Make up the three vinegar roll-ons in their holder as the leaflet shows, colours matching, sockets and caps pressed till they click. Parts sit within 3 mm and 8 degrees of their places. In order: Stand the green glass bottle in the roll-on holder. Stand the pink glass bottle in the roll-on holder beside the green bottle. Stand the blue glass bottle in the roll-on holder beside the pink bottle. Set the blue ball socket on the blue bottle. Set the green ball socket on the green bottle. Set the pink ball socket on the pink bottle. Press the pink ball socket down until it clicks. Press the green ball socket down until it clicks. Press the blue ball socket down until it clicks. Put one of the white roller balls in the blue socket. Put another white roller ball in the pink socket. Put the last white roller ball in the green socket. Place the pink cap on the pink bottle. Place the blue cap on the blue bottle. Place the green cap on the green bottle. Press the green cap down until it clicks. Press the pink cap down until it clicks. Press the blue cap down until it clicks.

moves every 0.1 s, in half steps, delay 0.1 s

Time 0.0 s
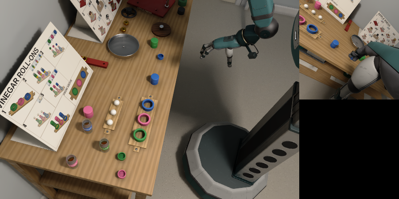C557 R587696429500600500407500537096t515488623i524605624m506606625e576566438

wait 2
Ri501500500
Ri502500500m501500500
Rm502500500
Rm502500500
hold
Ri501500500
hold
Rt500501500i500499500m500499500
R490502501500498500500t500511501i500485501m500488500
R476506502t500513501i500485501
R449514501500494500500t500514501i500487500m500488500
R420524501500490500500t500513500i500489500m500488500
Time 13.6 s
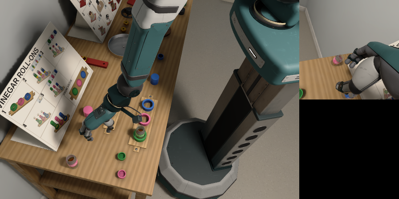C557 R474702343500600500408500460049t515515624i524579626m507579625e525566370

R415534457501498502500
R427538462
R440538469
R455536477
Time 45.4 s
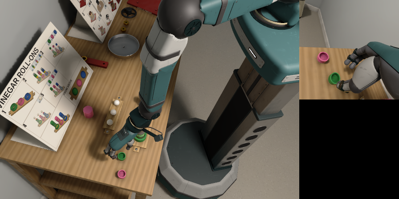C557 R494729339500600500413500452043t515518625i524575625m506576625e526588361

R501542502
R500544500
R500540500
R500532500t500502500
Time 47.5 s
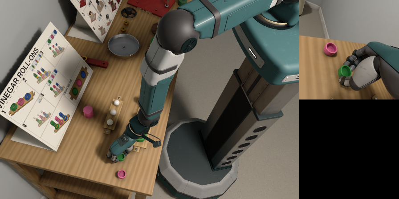C557 R494741339500600500412500452023t516529624i524568625m506566625e527601362

Ri498489497
hold
R501498502
R501486502
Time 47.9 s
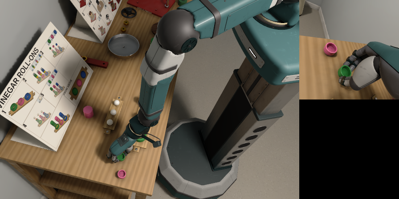C557 R494741339500600500412500452023t515528624i523567625m506565625e527601362

R500468500
R503438503
R509414511
R518402524500502500500
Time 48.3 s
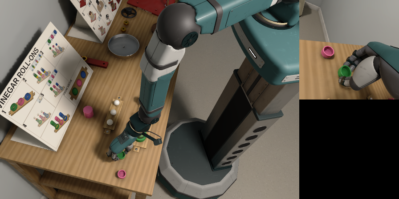C557 R494735340500600500412500452023t515528624i523567625m506565625e526595362

R526404538500504500500
R537422557502508499500
R547444573502512499500
R551476574500512500500
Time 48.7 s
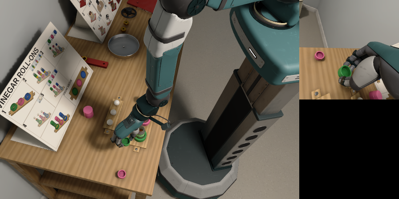C557 R500716347500600500411500454023t515528624i523567625m506565625e525575364

R549500568500510500500
R541520552502508499500
R529528535502506499500
R514528517
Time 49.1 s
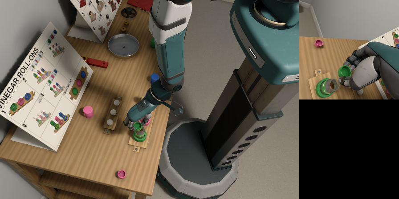C557 R510714360500600500408500461023t515528624i523567625m506565625e523574370

R504522507
hold
hold
R500500500
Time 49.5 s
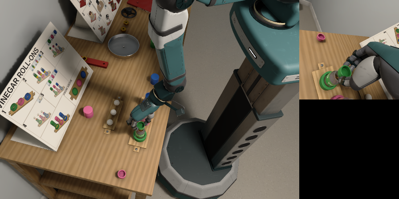C557 R512718362500600500408500462023t515528624i523567625m506565625e522579371

hold
hold
R501504502497502500500
R503508503497506500500
R503512503496506498500
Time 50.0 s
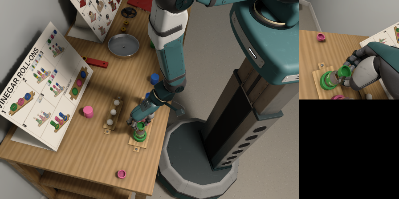C557 R512719362500600499407500463023t515528624i523567625m506565625e522579371

R501512502496506498500t500518494i499490497m500492497
R500512500
R500512500
R500510500
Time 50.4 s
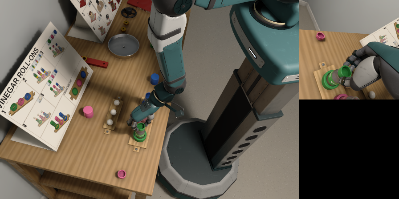C557 R512721363501600497406500466023t514528624i524567625m506565625e522582371

hold
hold
hold
Rt501510498i499495499m500496499
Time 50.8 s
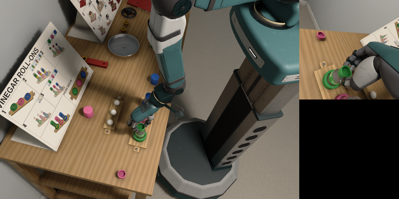C557 R512722363501600497406500466023t514528624i524567625m506565625e522583371

Rt501500500i500499500m500499500
Rt500498500i500502500m500502500
Rt500496500i500504500m500504500
Rt500493500i500508500m500508500
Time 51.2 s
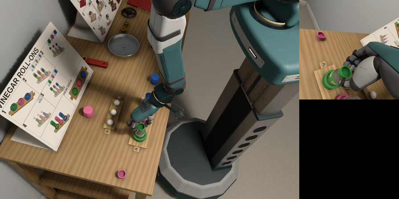C557 R512722363501600497406500466027t514525624i524568625m506567625e522583371

Rm500508500
Rt501496500i500503500m500505500
hold
R500494500t501498500i500501500m500501500
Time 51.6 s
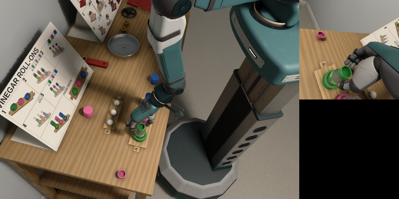C557 R512722363501600497406500466040t514519624i524575625m506575625e522583371

R500480500i500501500
R498466494
R493456482500496500500
R487452459500490500500
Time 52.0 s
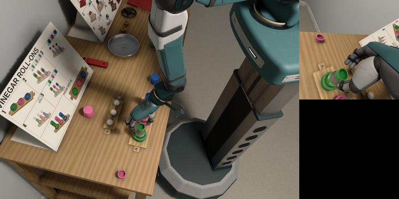C557 R512718362501600497406500466042t515518624i524576625m506575625e522580371

R478452433500484500500
R467464410501480502500
R461484400503478500500
R461510400503480500500
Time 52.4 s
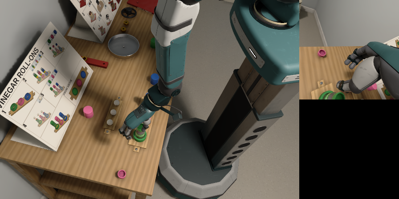C557 R506709348500600498411499455043t515518624i524576625m506576625e527569365

R461532403501482502500
R467552413501484502500
R474562428501488502500
R481562446500492500500
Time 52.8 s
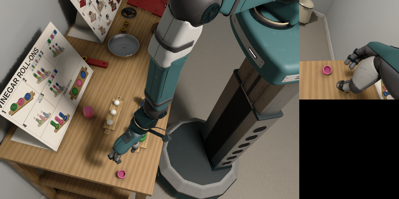C557 R498717329500600500417500444043t515518624i524576625m506576625e530575356

R488554461498494501500
R494542477
R498528488
R499516496500500500500
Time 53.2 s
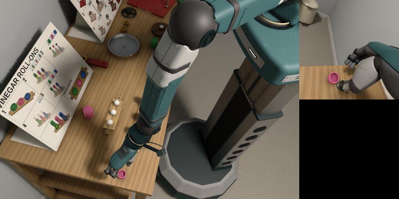C557 R495727322500600500419500441043t515518624i524576625m506576625e531588353

hold
hold
hold
R498514501
R498530501
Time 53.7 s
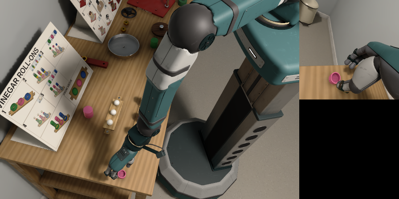C557 R496729322500600500419500441043t515518624i524576625m506576625e532590353

R500542503
R500542500
R500538500
R500532500t500501500
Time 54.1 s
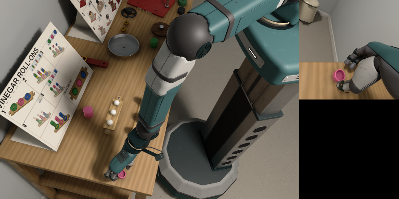C557 R495736322500600500419500441043t515518624i524576625m506576625e532597353

R500522500t500506500i500497500m500498500
R500512500t500501500i500499500m500499500
Rt500507499i500496499m500496499
Rt500498500i500500501m500499500
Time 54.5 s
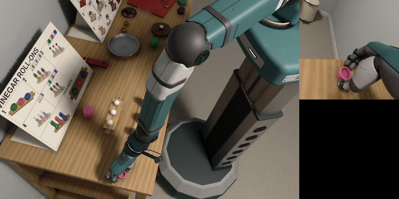C557 R495741322500600500419500441038t515521624i524574625m506574625e532603353

Rt500504500i500496500m500496500
Ri500496500m500496500
Ri500494499m500496500
Rt500504500i500495500m500496500
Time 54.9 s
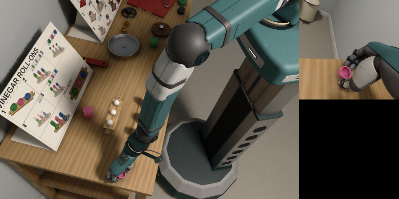C557 R495741322500600500419500441030t515525624i524570625m506570625e532603353

Ri500496500m500496500
Rt500499500i500501500m500496500
Rm500498500
Rt501508498i499496499m500498499
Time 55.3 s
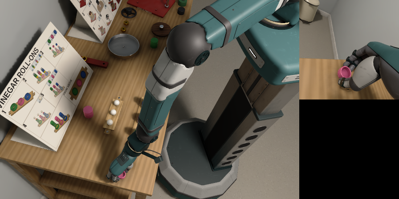C557 R495741322500600500419500441027t515525624i524568625m506566625e532603353

Rt501515497i499492499m500496499
Rt501510498i500495499m500498499
Rt500510498i499495499m500496499
Rt501511497i499493498m500495498
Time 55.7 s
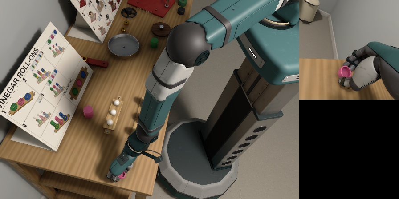C557 R495741322500600500419500441024t515527624i524567625m506566625e532603353

Rt501513497m500494498
Ri499492498m500493497
Rt501514496
R500498500i499492498
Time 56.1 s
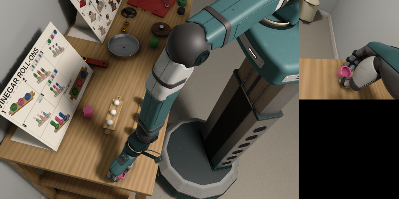C557 R495741322500600500419500441024t515527624i524566625m507566625e532603353

R500486500
R500468503
R502440509
R504418517500502500500
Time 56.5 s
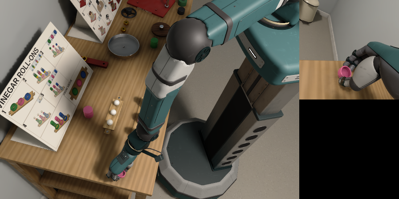C557 R495737322500600500419500441023t515527624i524566625m507566625e532600353

R511408535500506500500t502515496i499491498
R518412556500508500500t502517495m499492497
R523422575500512500500t502519495i498490497
R525434586502514499500
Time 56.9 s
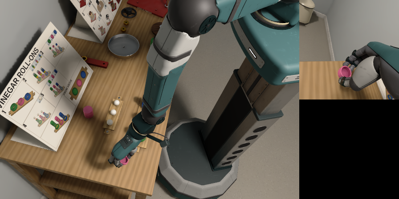C557 R498719330499600500417499445023t515528624i525566625m506566625e530581355

R528446593502516499500
R532456598502516499500
R533470602500518500500
R533484605500520500500
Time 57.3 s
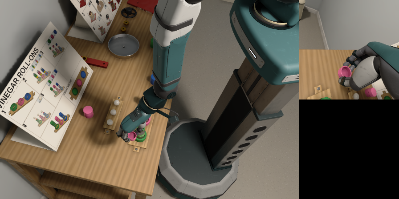C557 R505708349500600500411500454023t515528624i524566625m506566625e528568364

R534504607502522499500
R532518604502524499500
R528530593500522500500
R525534580500520500500
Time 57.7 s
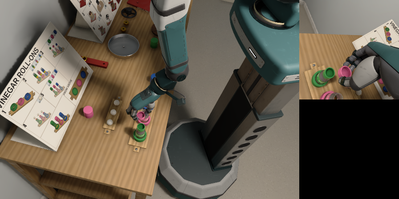C557 R512709370500600500405500469023t515528624i524566625m506566625e522569375

R519538560500516500500
R512538539500510500500
R505530519
R502522509
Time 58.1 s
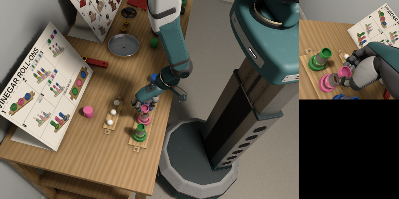C557 R516716380500600500402500479023t515528624i524566625m506566625e518579384

R500512503500500500500
hold
hold
hold
R500502500499502498500
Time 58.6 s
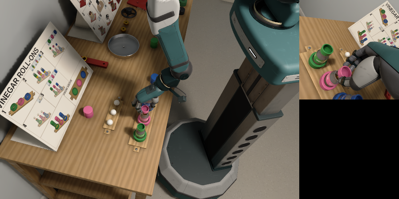C557 R516719381500600500402500479023t515528624i524566625m506566625e517582385

R500506500
R500510500497504500500
R500510500497504500500
R501510502497504500500
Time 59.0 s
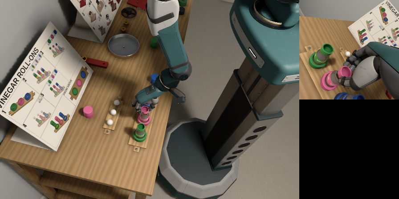C557 R516720381500600498402500481023t515528624i524566625m506566625e517583385

R501510502
R500508500
R500506500
hold
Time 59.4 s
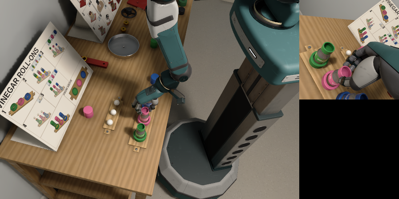C557 R516722381500600498402500482023t515528624i524566625m506566625e517585385

hold
hold
Rt501509498i499495499m500496499
Rt500499500i500499500m500499500
